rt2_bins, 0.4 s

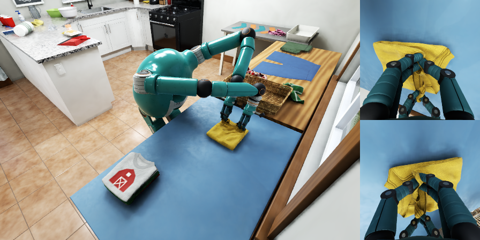R 558 73 836, 0 -35 -94, -1 -94 35, 0, tips 0 -11 145, 12 3 147, -12 4 146. L 436 81 834, 4 -34 -94, 7 94 -33, 0, tips 0 5 146, 12 -2 146, -12 -4 147. Base. Camera 813 -716 1574, -52 54 -66, 74 68 -3

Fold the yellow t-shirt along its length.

0 128 130 125 128 128 128 255 128 128 128 128 128 128 128 128 128 128 130 125 128 128 128 255 128 128 128 128 128 128 128 128 128 128 128 128
